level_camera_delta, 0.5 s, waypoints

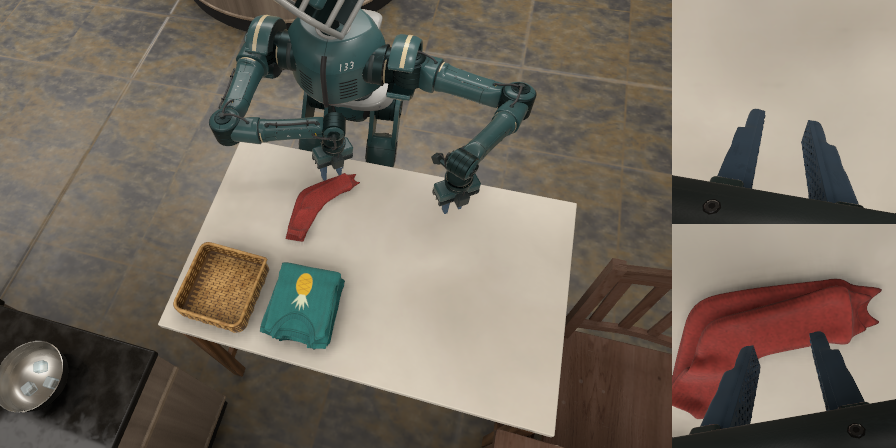R -122 1321 863, -12 99 -7, 89 14 42, 40. L 216 1254 693, 0 100 0, 95 0 32, 30. Base. Camera 1407, -7 88 46, 100 8 0

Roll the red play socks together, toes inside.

R548531517503501494500 L505500495500500500500 B500500500
